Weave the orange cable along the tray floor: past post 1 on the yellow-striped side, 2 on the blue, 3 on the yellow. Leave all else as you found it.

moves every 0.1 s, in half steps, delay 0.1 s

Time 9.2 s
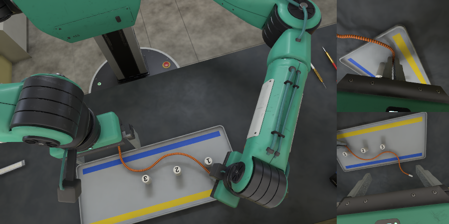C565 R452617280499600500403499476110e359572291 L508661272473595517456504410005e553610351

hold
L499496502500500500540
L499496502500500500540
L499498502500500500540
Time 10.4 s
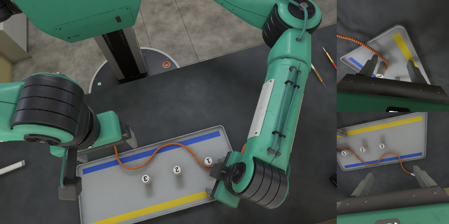C565 R451618281499600500403499474087e359572290 L508659272473595517456504410072e553610351

R454562561498478499460 L502414511e504456501
R457570560501472498472 L510404521e510460510
R464572550501470498500 L521406541e521464522
R475562536500474500500 L533420558
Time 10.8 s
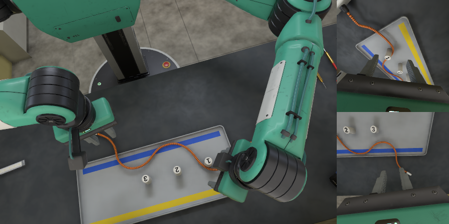C565 R442631293500600500409500458032e350578289 L509641275473595517456504410069e555602352

R483550525500480500500 L542436577
R490534515502488501500 L547454587
L549468591
R498502503500498500500 L545478586
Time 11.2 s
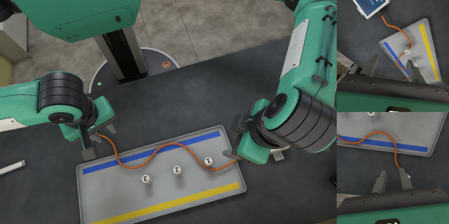C565 R439641297500600500415500447032e346585289 L518629291473595517456504410069e564598365

R499498502 L542484577
L530490556
L513496528
hold
